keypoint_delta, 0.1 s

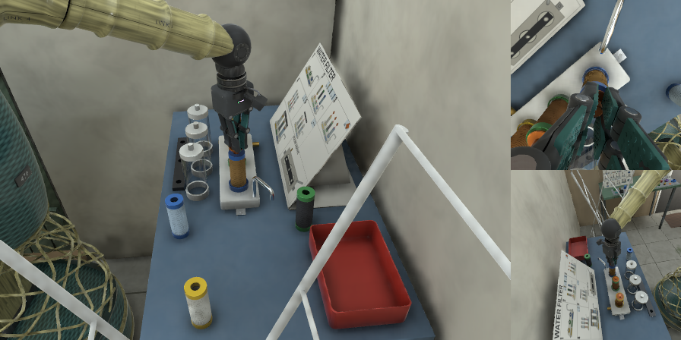R -60 543 785, 0 100 1, -78 0 -63, 8. Camera 721, -2 63 78, 100 3 0

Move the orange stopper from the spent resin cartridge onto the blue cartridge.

R493479493495500495507500504
